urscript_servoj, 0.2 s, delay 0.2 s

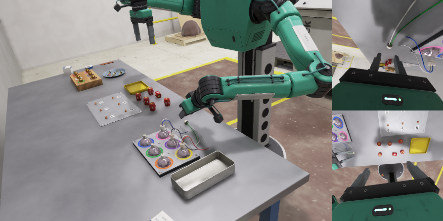R joints 107 20 -89 90 -74 97 -109, 577 -28 309, 0 0 -100, 0 -100 0, 110. L joints 42 51 -43 93 102 -76 114, 591 243 54, -2 -71 -70, 100 -2 0, 38. Torso joints 645. Camera 1097 952 537, -45 -76 -47, -82 56 -13
servoj([1.8736, 0.3529, -1.5526, 1.5735, -1.2869, 1.6905, -1.9014]) # right
rq_move(0) # right
servoj([0.7338, 0.8826, -0.7543, 1.6240, 1.7884, -1.3272, 1.9975]) # left
rq_move(167) # left
set_torso([0.645])

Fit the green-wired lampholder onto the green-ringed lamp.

servoj([0.7070, 0.8648, -0.7607, 1.5897, 1.7792, -1.3092, 1.9511]) # left
rq_move(176) # left
